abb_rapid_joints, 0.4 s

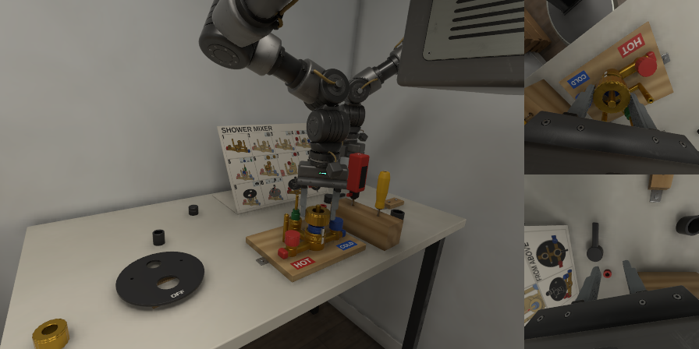R joints 86 26 -124 84 -54 0 44, 540 -260 112, 0 0 -100, -97 -26 0, 40. L joints 78 1 -117 105 -67 -19 150, 363 35 109, 0 0 -100, 70 72 0, 59. Torso joints 916. Base. Camera -74 506 386, 79 -54 -29, -56 -83 4
T_ROB_R: MoveAbsJ [85.5,26.3,-124.3,84.1,-53.5,-0.5,44.0], vmax, fine, tool0;
T_ROB_R: g_MoveTo 40.3;
T_ROB_L: MoveAbsJ [77.6,0.6,-116.8,105.3,-67.1,-19.1,149.6], vmax, fine, tool0;
T_ROB_L: g_MoveTo 59.4;
Set_torso [915.9];
Set_base [0.0,0.0,0.0];

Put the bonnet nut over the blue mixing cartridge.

T_ROB_R: MoveAbsJ [85.4,26.3,-124.4,84.0,-53.4,-0.5,43.9], vmax, fine, tool0;
T_ROB_L: MoveAbsJ [75.0,0.3,-118.6,101.6,-64.7,-20.7,146.3], vmax, fine, tool0;
T_ROB_L: g_MoveTo 53.5;
Set_torso [917.2];
Set_base [-0.1,0.0,0.0];
